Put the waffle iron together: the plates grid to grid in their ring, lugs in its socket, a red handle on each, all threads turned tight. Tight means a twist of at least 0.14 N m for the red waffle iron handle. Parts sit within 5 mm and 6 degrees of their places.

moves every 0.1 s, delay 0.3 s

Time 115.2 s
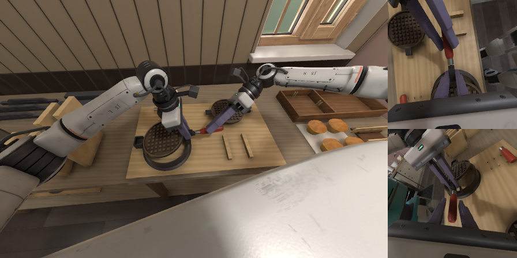C554 R512599322428559464506557582040e612536303 L493606321528596503510500400018e417560273 E481554

R501500501528496520500
R501500501533493517500e502511493
R501499500538490515500
R500500499541488510500
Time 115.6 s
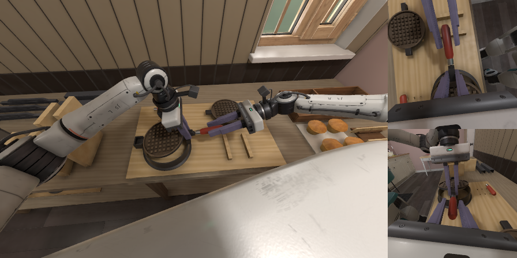C554 R512599322408538488494517598040e625538287 L493606320529596502510500400018e417560273 E481554

R499500500540489505500
R499500499531492502500
R500500499520494501500
R500500499510497501500
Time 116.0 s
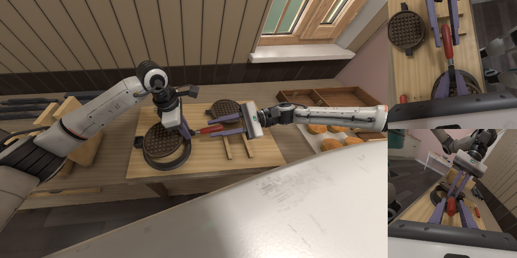C554 R513599322404525491483465592040e625542285 L493606320528596502510500400018e417560273 E481554

hold
hold
hold
hold
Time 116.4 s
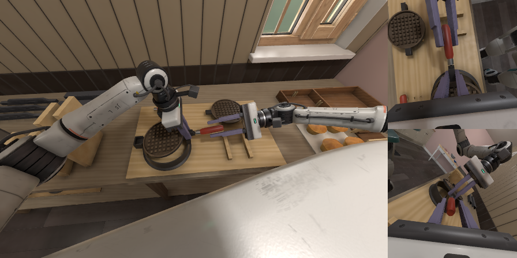C554 R513599322403524491477436574040e625543285 L493606320528596503510500400018e418560273 E481554

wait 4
R502502500506498501500
R503504501512496503480
hold
R500501500498501500500
R500500500476506498500
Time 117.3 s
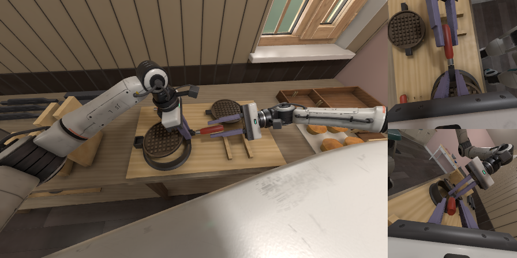C554 R513599322403524491477432569040e625543285 L493606320529596503510500400018e418560273 E481554

R500499500454511496500
R500500500445513496500
R500500500443513496493
R500500500443513495504
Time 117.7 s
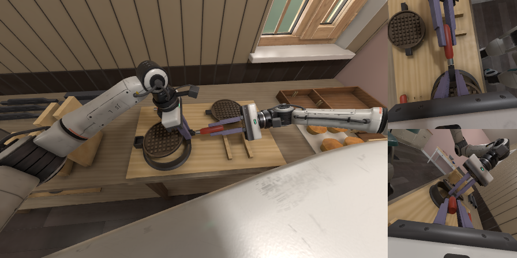C554 R513600323403523490480448583024e625544285 L493606321528596503510500400018e418560273 E481554

R500499500443514495500
R500500499443514496500
R500500500444514496500
R500500500444513495500
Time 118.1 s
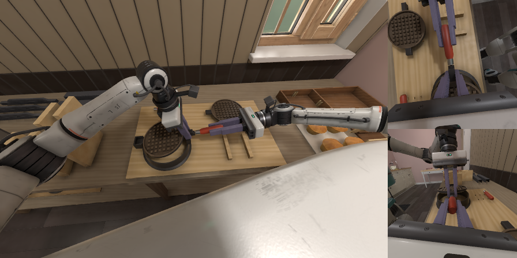C554 R513600323403523490495521598024e625544286 L493606321529596503510500401018e417560273 E481554

R500499500443514495500e499495503
R500500500443514495500
R500500500443514495500
R500500500443514495500
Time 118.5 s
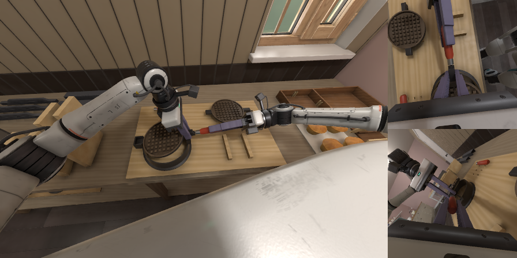C554 R513600322403523490518592536024e624543286 L493606321529596503510500400018e417560273 E481554

R500500500443514495500
R500500500444513495500
R500500500444513495500
R500500500443514495500
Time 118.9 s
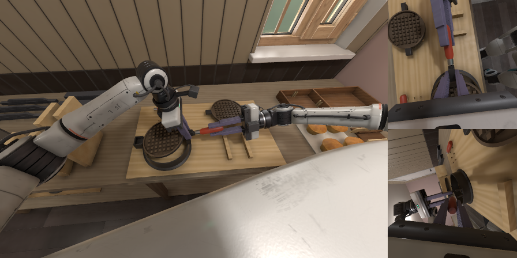C554 R513600322403523490524583449024e624542287 L493606321529596503510500400018e417560273 E481554

R500500500443514495500e499495503
R500500500443513495500
R500500500443513495500
R500500500443513495500
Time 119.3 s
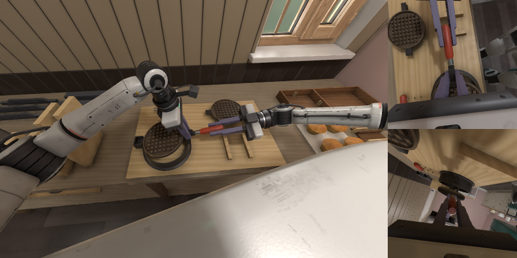C554 R513600322403522490512512401024e624541288 L493606320529596503510500400018e417560273 E481554

R500500499444513495500
R500500499444513495500
R500500500443513495500
R500500500443513495500e498494505
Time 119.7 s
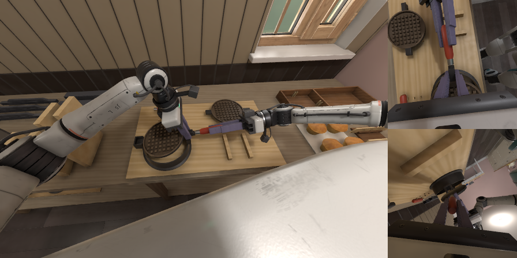C554 R513600323403523490494440420024e623540289 L493606321529596503510500401018e417560273 E481554

R500500500447512496510
R500500500467508497500
hold
R500500499498500500500
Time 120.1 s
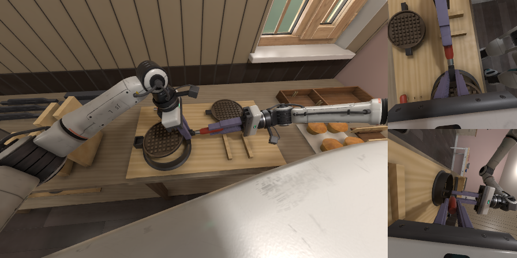C554 R513600323403523490478403496024e623538290 L493606321529596503510500400018e417560273 E481554

R500500499
hold
R500500500501500500500
hold
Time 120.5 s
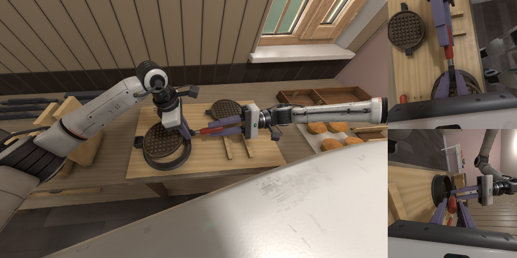C554 R513600323403523490475407526034e623537290 L493606320528596503510500400018e417560273 E481554

hold
R500499500523495502500
R500499500547489504500
R500500499554487504500
R500500499554487504500
R500500500555487504500
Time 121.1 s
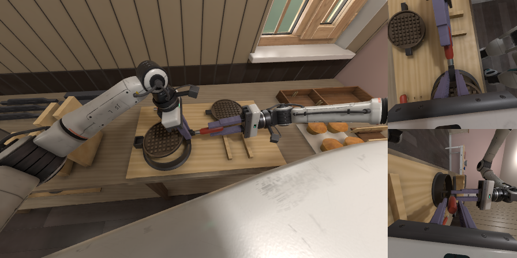C554 R513600323403522491477403501034e623538290 L493606320528596503510500400018e417560273 E481554

R500500500555487504500
R500500500555487504500
R500500499555487505500
R500500499555487505500
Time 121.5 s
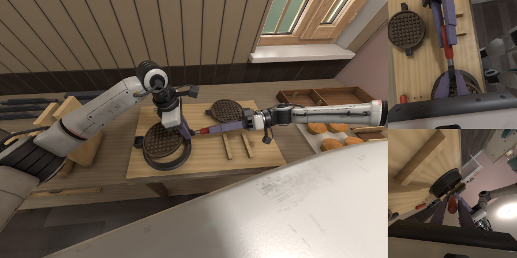C554 R513600323403523490492434425034e623539289 L493606320529596503510500400018e417560273 E481554

R500500500555488504500
R500500500555488504500e500499500
R500500500555487504500
R500499500555487504500
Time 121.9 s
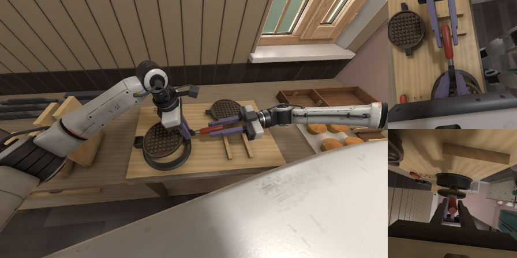C554 R513600322403523490513512402034e624541288 L493606320529596503510500400018e417560273 E481554

R500500499554487504500
R500500500554487505500
R500500500555487505500
R500499500555487504500
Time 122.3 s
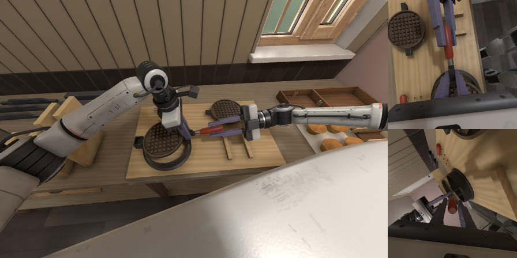C554 R513600322403523490524575438034e624541288 L493607320528596503510500400018e418560272 E481554

R500499500555487504500
R500500499555487505500
R500500499555487505500
R500500500555487504500
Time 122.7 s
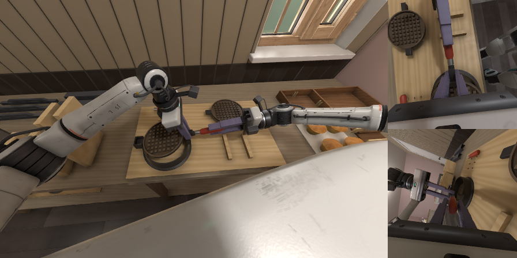C554 R513600323403523490519594529034e624542287 L493607321529596503510500400018e417560273 E481554

R500500500555487504500e500498501
R500500500555487504500
R499499500555487505500
R500500499554487505500
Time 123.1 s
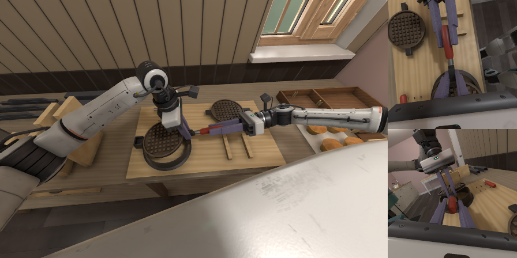C554 R513600323403523490503550587034e625544286 L493607320529596503510500400018e417560273 E481554

R500500500551488504486
R500500500531493502500
R500500499506498500500
R500499500477505498500
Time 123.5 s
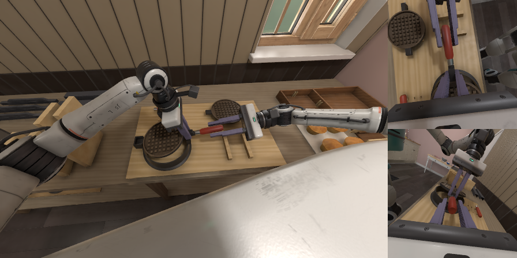C554 R513600323403523490482460590034e625544286 L493606320529596503510500400018e417560273 E481554

R500500500454511496493
R500500500444513496500
R500500500443514496500
R500499500443514495504
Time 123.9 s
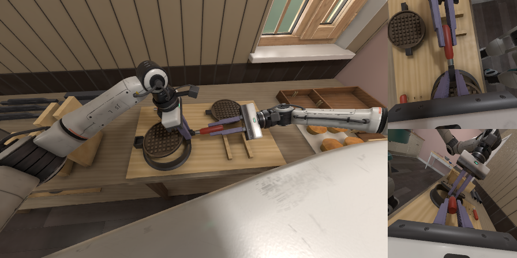C554 R513600323403523490481457589024e625544285 L493606321529596503510500400018e417560273 E481554

R500499500443514495500
R500500500443514496500
R500500500443514496500e499496503
R500500500444514495500
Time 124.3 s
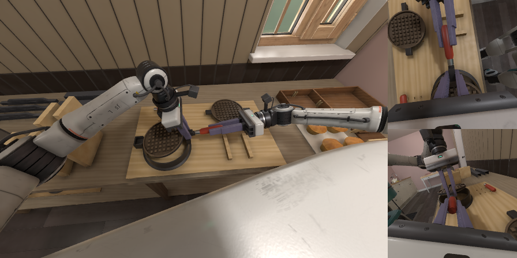C554 R513600322403523490500541591024e625544286 L493606321529596503510500401018e417560273 E481554

R500499500444513495500
R500500500443514495500
R500500500443514495500
R500500500443514495500
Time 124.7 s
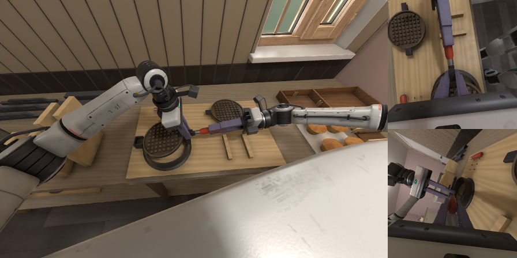C554 R513600322403523490520594526024e624542287 L493606321529596503510500401018e417560273 E481554

R500500500443514495500
R500500500444514495500
R500500500444513495500e499496503
R500500500443513495500
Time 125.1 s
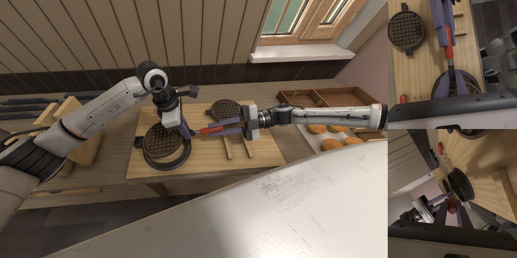C554 R513600322403523490523570432024e624542287 L493606321529596503510500400018e417560273 E481554

R500500500443514495500
R500500500443514495500
R500500500443513495500
R500501500443513495500e498494505
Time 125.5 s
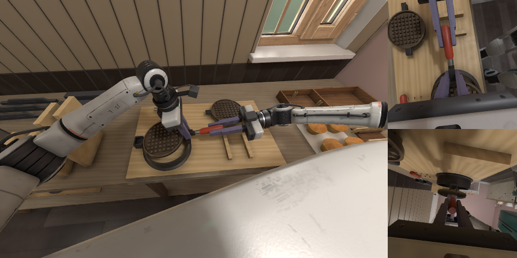C554 R513600322403522490508491401024e624540288 L493606321529596503510500401018e418560273 E481554

R500501500443513495500
R500500500444513495500
R500500499444513495500
R500500499443513495500
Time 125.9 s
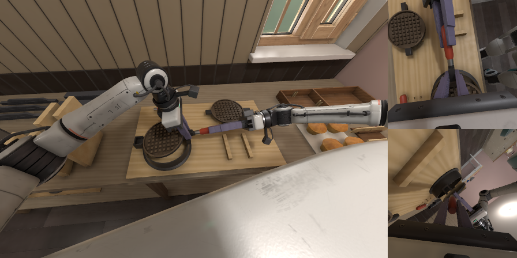C554 R513600323403522490487419443024e623539289 L493606320528596503510500400018e418560273 E481554

R500500499447512496510
R500500500467508497500
hold
R500500500498500500500
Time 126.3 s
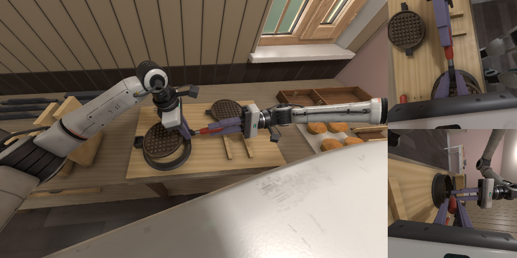C554 R513600323403523490476407527024e623538290 L493606320529596503510500400018e417560273 E481554

hold
hold
hold
hold
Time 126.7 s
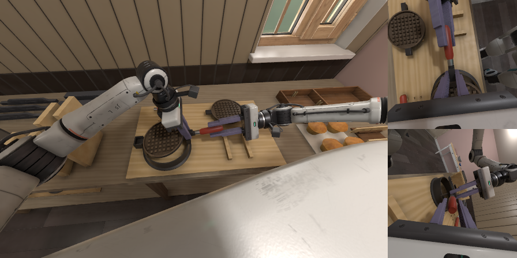C554 R513600323403523490475415546034e622537291 L493606320528596503510500400018e417560273 E481554

R500500499525494502500
R500499499549489504500
R500500500556487504500
R500500500557487504500
R500500500557487504500
R500500499557486504500
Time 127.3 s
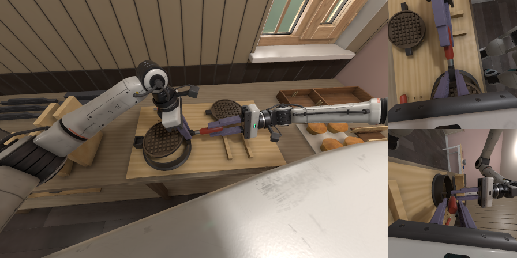C554 R513600322403523490476405521034e623538290 L493606320528596503510500400018e417560273 E481554

R499500500557486504500e500501500
R500500500557487505500
R500499500557487505500
R500500499557487504500
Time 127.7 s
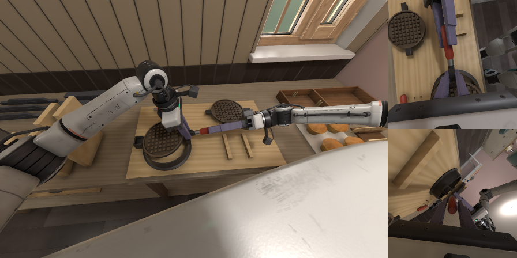C554 R513600322403523490490430429034e623540289 L493606321529596503510500400018e417560273 E481554

R500500500557486504500
R500500500557486504500
R500500500557487505500
R500500499557487505500e500500500
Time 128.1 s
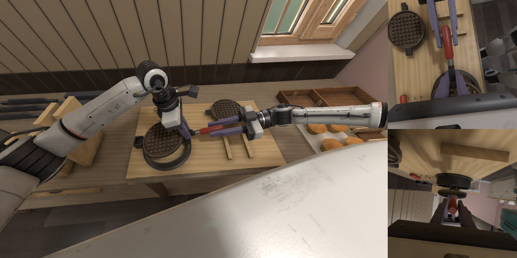C554 R513600322403523491512509401034e624541288 L493606321529596503510500400018e417560273 E481554

R500500499557487504500
R500499500557487504500
R500500500557486504500
R500500500557486505500
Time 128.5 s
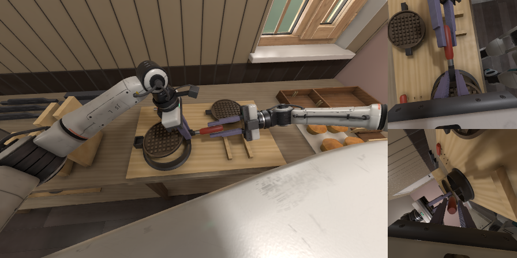C554 R513600322403523490524575438034e624542288 L493606320529596503510500400018e417560273 E481554

R500500500556486505500
R500500500556487505500
R500499500557487505500
R500499499557487504500
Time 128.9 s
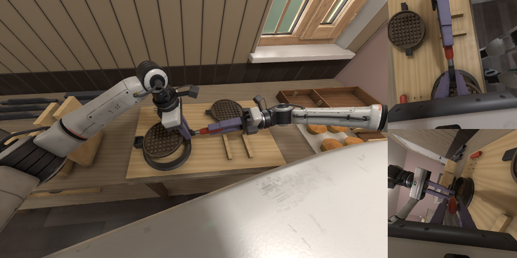C554 R513600323403523490518592534034e624543287 L493606320529596503510500400018e417560273 E481554

R500500499557487504500
R500500500557486505500e499500502
R500500500557486505500
R499499500553487504486
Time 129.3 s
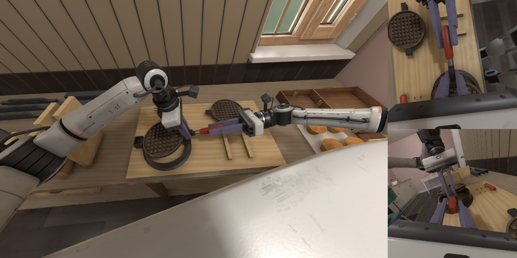C554 R513600322403523491499534594034e625544286 L493606320529596503510500400018e417560273 E481554

R500500499532492502500
R500500500506499500500
R500500500477506498500
R500499500455511497500
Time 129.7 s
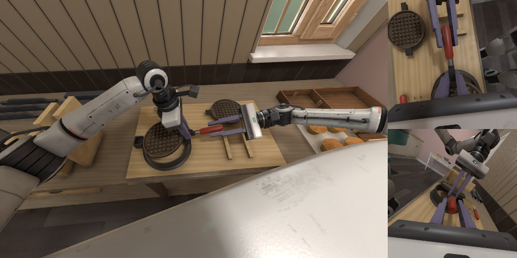C554 R513600322403523490480452585034e625544286 L493606320528596503510500400018e417560273 E481554

R500500500445513496493
R500500500443514496500
R500500500443514496500
R499499500443514495500
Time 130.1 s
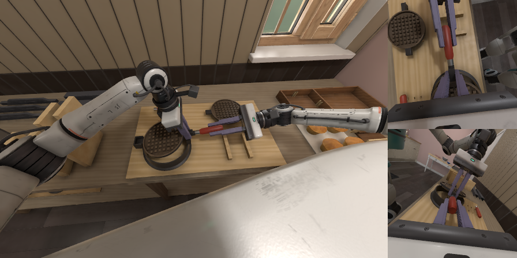C554 R513600322403523490485477596024e625544286 L493606320529596503510500400018e417560273 E481554

R499499500443514495500
R500500500443514496500
R500500500444514496500e499495503
R500500500444514495500
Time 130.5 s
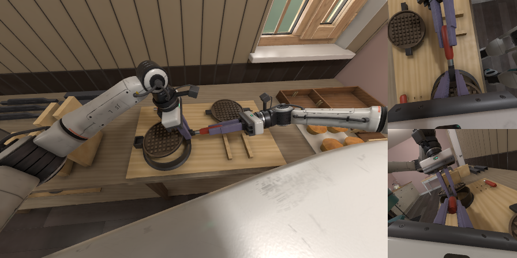C554 R513600322403523490506560580024e624543286 L493606321529596503510500401018e417560273 E481554

R499500500443514495500
R500500500443514495500
R500500501443514495500
R500500500443514495500
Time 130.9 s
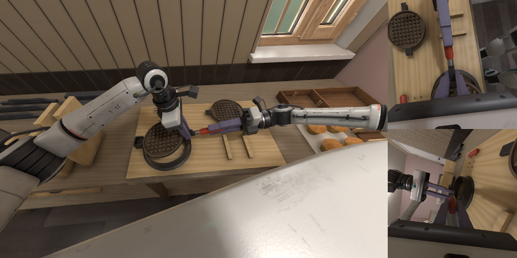C554 R513600322403523490522597505024e624542287 L493607321529596503510500400018e417560272 E481554

R500501500444514495500
R500500500444513495500
R500500500443513495500
R500500500443513495500e499496503
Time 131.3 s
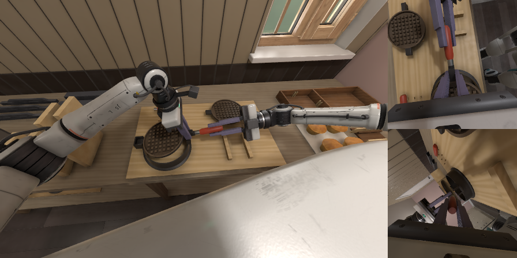C554 R513600322403522490522562425024e624542288 L493607321529596503510500400018e418560273 E481554

R500500500443513495500
R499500500443513495500
R500500499443513495500
R500500499443513495500
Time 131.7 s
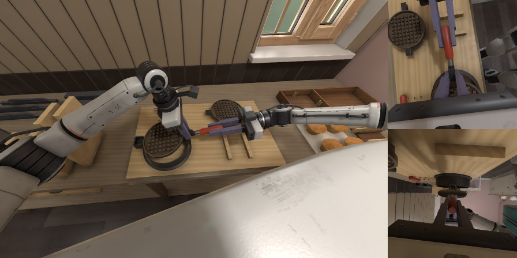C554 R513600322403522490508491401024e623541289 L493607321528596503510500400018e418560273 E481554

R500500499443513495500e498493505
R499500500443513495500
R499500500444513495500
R499500499448512496510
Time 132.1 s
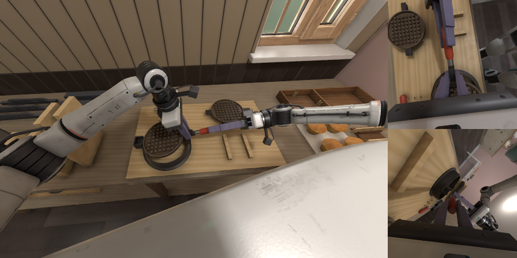C554 R513600323403523491484413453024e623539289 L493606320529596503510500400018e418560273 E481554

R500500499467508498500
R499500500488503499500
hold
hold
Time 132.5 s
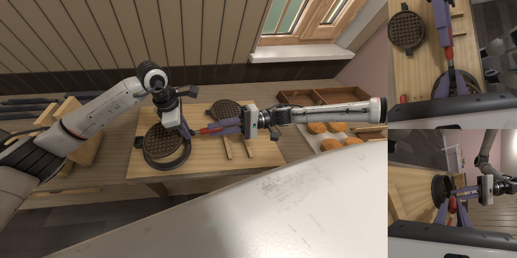C554 R512600323403523491475410536024e622537291 L493607320529596503510500400018e417560272 E481554

hold
R501500499525494502500
R501500499549488504500
R500500500556487504500
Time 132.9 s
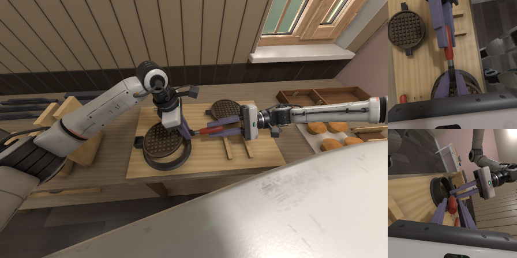C554 R512600323403523491475415546034e622537291 L493607320528596503510500400018e417560273 E481554

R500499500556487504500
R500500500557486504500
R500500500557486504500
R500500500557487505500
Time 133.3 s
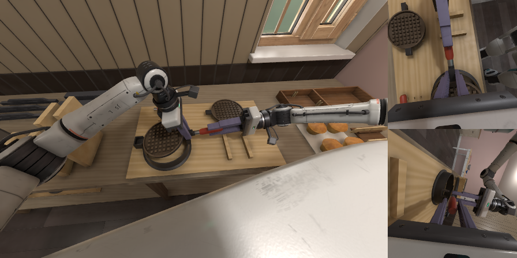C554 R512600322403523491480405477034e623538290 L493607320528596503510500400018e417560273 E481554

R500500499557487505500
R500500499557487504500
R500499500557487504500e500500500
R500500500557486504500
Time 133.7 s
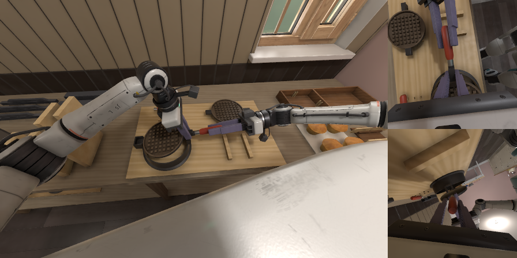C554 R512600322403523490499456410034e623540289 L493607320528596503510500400018e417560273 E481554

R499500500557486505500
R500500499556487505500
R500499500556487504500
R500499500557487504500
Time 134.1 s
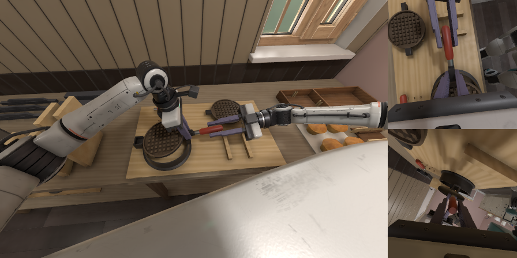C554 R512600323403523490517531406034e624541288 L493606320528596503510500400018e417560273 E481554

R500500500557486505500
R500500500557486505500
R500500499557487505500
R500500499557487505500
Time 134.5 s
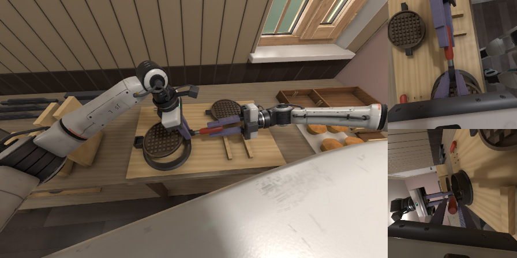C554 R512600322403523490525594478034e624542287 L493606320529596503510500400018e417560273 E481554

R500500500557487504500e500499500
R500500500557487504500
R500499500557486505500
R500500499556486505500
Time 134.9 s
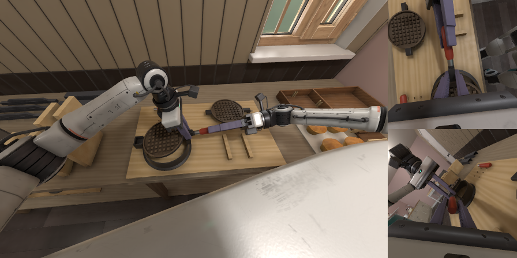C554 R512600322403523490514584553034e624544286 L493606321529596503510500400018e417560273 E481554

R500500500556487504500
R500500500557487504500
R500500500553487504486
R500500499532492503500
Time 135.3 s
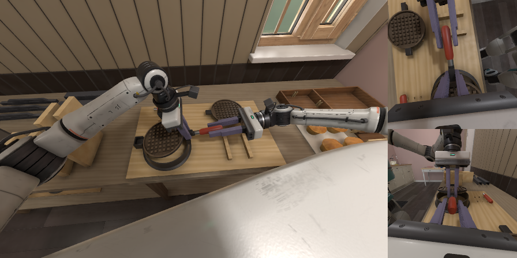C554 R512600322403523490493514599034e624544286 L493607320528596503510500400018e417560272 E481554

R500500499506499501500
R500499500477506498500
R500500500454510496500
R500500500445513496493e499495504
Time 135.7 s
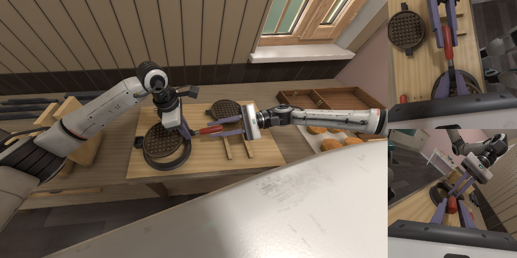C554 R512600322403523490479446581034e625545285 L493607320528596503510500400018e417560272 E481554

R500500499443514496500
R499499500443513495500
R499499500443513495504
R500500500443514496500
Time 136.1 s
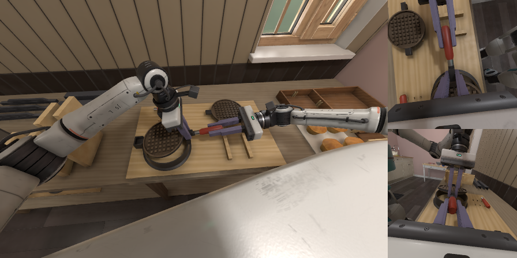C554 R512600322403523490493510599024e624544286 L493606320528596502510500400018e418560273 E481554

R500500500443514496500
R500500500444514495500
R499500500444514495500
R500500500443514495500
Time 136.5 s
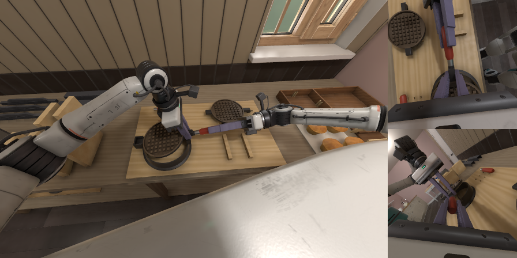C554 R512600322403523490514582555024e624543287 L493606320528596503510500400018e417560273 E481554

R500500500443514495500
R500500500443514495500e499495503
R500500500443514495500
R499500500444513495500
